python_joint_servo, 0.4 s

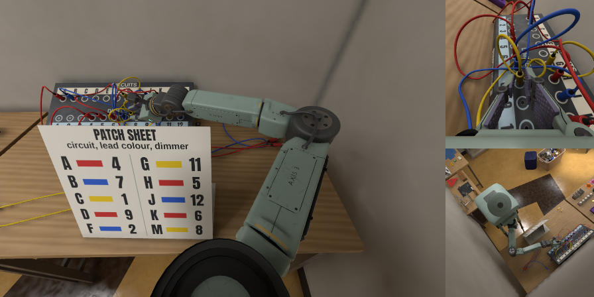R joints 41 98 -89 111 -97 26 -18, 780 307 931, 42 78 -46, 85 -16 51, 19. Torso joints 582. Base. Head -2 47. Camera 236 -3 1311, 68 -2 -73, -3 -100 0
arm.servo_j([0.721, 1.714, -1.555, 1.931, -1.701, 0.462, -0.306])
arm.gripper.move(0.019)
torso.move(0.582)
base.move(0.000, 0.000, 0.000)
head.move(-0.034, 0.820)

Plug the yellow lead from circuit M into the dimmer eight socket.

arm.servo_j([0.718, 1.721, -1.546, 1.933, -1.689, 0.468, -0.304])
arm.gripper.move(0.030)
